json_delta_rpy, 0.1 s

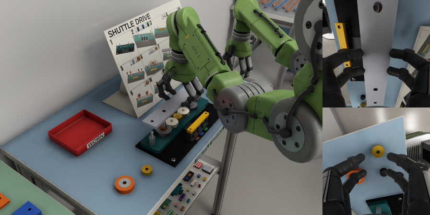R 425 -375 930, 0 0 -100, -97 26 0, 40, tips 18 -28 146, 18 28 147, -18 28 147, -18 -28 147. L 474 -50 970, 1 0 -100, 100 1 1, 42, tips 19 29 131, 18 -29 129, -18 -29 130, -18 29 130. Base. Camera 75 637 1530, 45 -67 -59, -82 -57 2

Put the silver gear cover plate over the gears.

{"left": {"position": {"x": -1.3, "y": 0.6, "z": -1.1}, "rotation": {"roll": -0.2, "pitch": -1.0, "yaw": -0.3}, "grip": 0.21}}
